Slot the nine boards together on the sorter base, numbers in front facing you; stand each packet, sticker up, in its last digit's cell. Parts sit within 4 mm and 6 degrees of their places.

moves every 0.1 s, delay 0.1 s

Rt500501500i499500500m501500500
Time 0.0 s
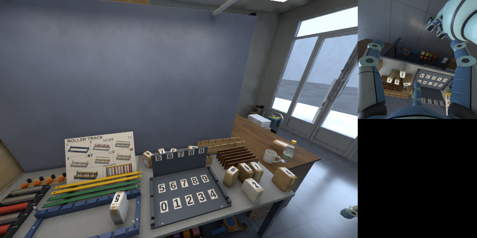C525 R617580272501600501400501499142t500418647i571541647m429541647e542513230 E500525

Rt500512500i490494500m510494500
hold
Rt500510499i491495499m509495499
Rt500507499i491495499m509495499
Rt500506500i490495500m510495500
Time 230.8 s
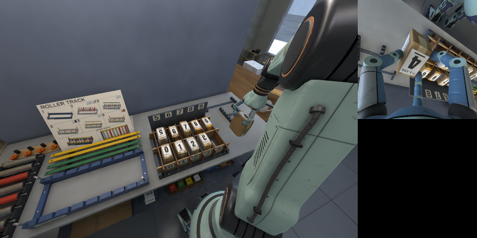C547 R579605354491600497407490466061t500458647i530521646m470521646e550507287 E470547

R450499488
R450499488500499501500
R456500489
R465502492
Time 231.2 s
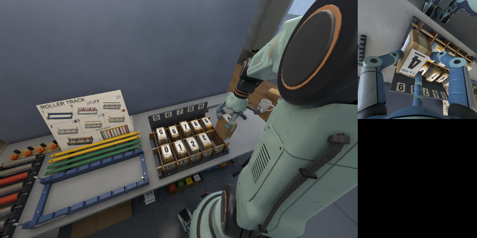C547 R557604348491599497407490464061t500458647i530521646m470521646e543504277 E470547

R478503495
R491501498
R498500500
hold
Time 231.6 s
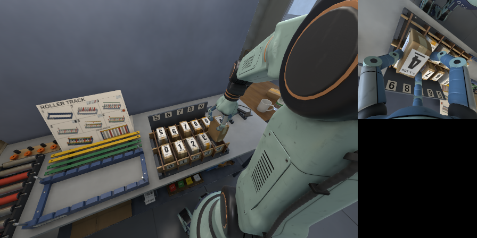C547 R549605346490599496407489464061t500458647i530521646m470521646e541504273 E470547

hold
R501507500500499499500
R502516500501499498500
R502525500501500498500
R501531499
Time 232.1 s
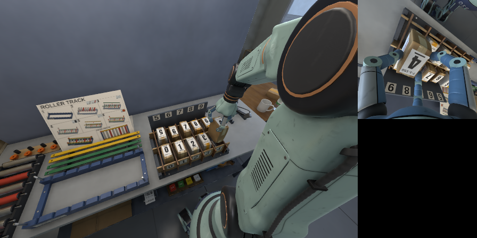C547 R550609346491600497407491463061t500458647i530521646m470521646e541504274 E470547

R500534499
R500533500
R500526500
R500518499
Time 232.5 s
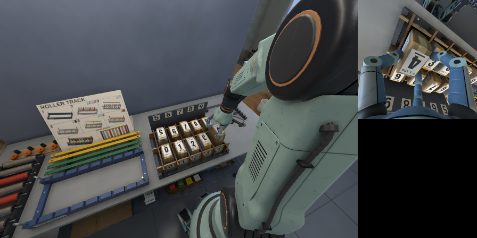C547 R550623346492600497407491464061t500458647i530521646m470521646e542506283 E470547

R500513500
R500510500
R500506499
hold
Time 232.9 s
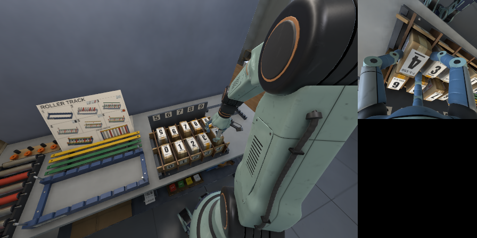C547 R550630346492600497407491464061t500458647i530521646m470521646e543507287 E470547

R500500500
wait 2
Rt500507499i498495499m502495499
Rt500501499i505499500m495499500
Rt500496500i509502501m491502501
Rt500496500i510502501m490502501
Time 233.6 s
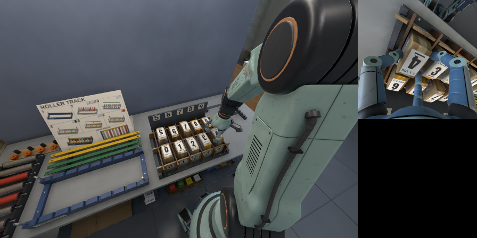C547 R550631346492600497407492464062t500458647i531521646m469521646e543507287 E470547

Rt500497500i509502500m491502501
Ri504501500m496501500
Ri501500500m499500500
Rt500501500i499500500m501500500
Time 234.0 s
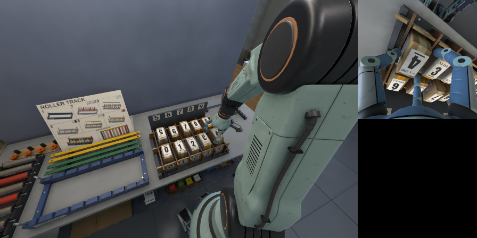C547 R550631346492600497407492464077t500454647i540523647m460523647e543507287 E470547

Rt500501500
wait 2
R500489500
R501477501
R505470502500500499500
R510469504500500498500
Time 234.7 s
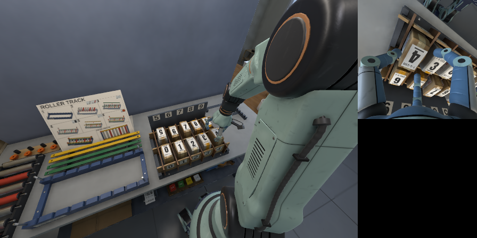C547 R551622346493600498407492464076t500454647i540523647m460523647e542506282 E470547

R520469508501500497500
R529469512501500497500
R532470513501500497500
R530474512501500496500
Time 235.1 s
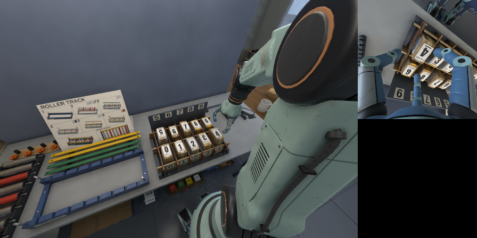C547 R560610350496600499407496464076t500454647i540523647m460523647e543505278 E470547

R523483509
R516492506
R509497504500500499500
hold
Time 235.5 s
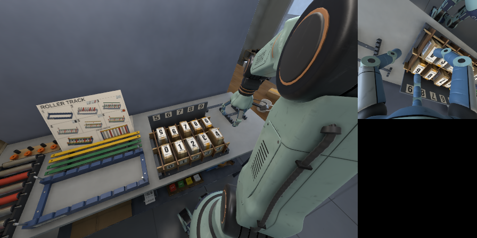C547 R569603354499600500407499464076t500454647i540523647m460523647e544505279 E470547

hold
hold
hold
hold
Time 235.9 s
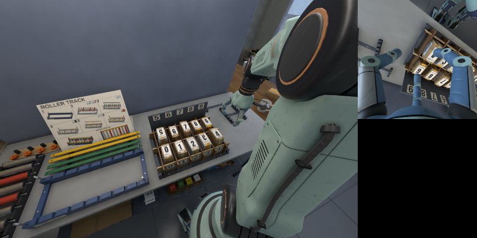C547 R570603354500600500407500464076t500454647i540523647m460523647e544505280 E470547

hold
hold
hold
hold
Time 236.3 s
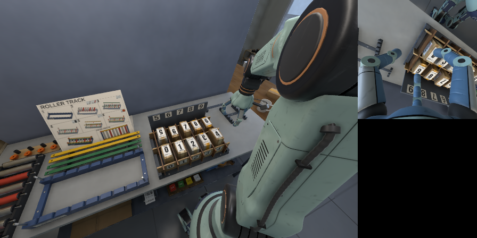C547 R570603354500600500407500464076t500454647i540523647m460523647e544505280 E470547

hold
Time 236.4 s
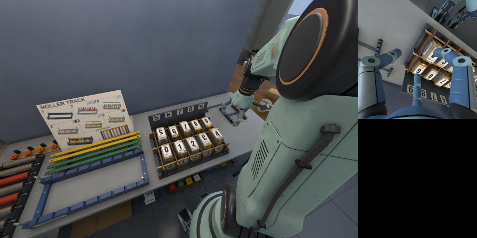C547 R570603354500600500407500464076t500454647i540523647m460523647e544505280 E470547

hold
hold
hold
hold
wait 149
done
